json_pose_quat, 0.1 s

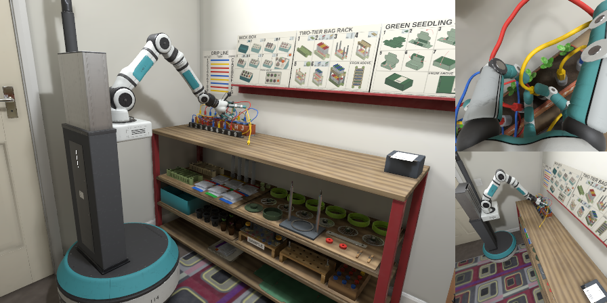R 806 -69 903, 84 -27 -46, -49 -2 -87, 18, tips 0 -19 132, 113 -37 129, 9 10 129, -15 12 131, -116 -38 126. Base. Camera -623 -1312 1173, 71 65 -27, 67 -74 2
{"arm": {"position": [0.806, -0.069, 0.903], "rotation": [0.269, -0.562, 0.645, -0.442], "gripper": 0.018, "thumb": [0.000, -0.019, 0.132], "index": [0.113, -0.037, 0.129], "middle": [0.009, 0.010, 0.129], "ring": [-0.015, 0.012, 0.131], "little": [-0.116, -0.038, 0.126]}, "base": [0.000, 0.000, 0.000]}

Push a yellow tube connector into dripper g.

{"arm": {"position": [0.804, -0.070, 0.897], "rotation": [0.266, -0.564, 0.645, -0.442], "gripper": 0.019, "thumb": [0.000, -0.018, 0.133], "index": [0.113, -0.036, 0.129], "middle": [-0.015, 0.012, 0.116], "ring": [0.015, 0.017, 0.121], "little": [-0.122, -0.039, 0.117]}}
